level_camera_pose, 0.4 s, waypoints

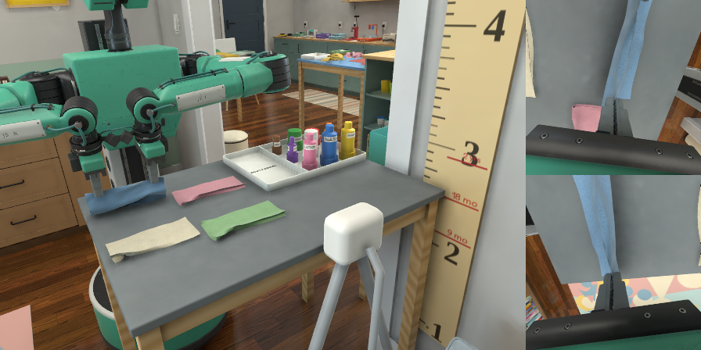R -439 411 860, -10 98 17, 50 20 -85, 2. L -316 411 929, -10 98 16, -50 -19 84, 2. Base. Camera 489, -2 41 91, 100 5 0
R390603465490598517550520415002 L421603482490598516450481584002 B500500500

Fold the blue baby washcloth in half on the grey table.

R394606459485596526548530418001 L425606476485596525451471582002
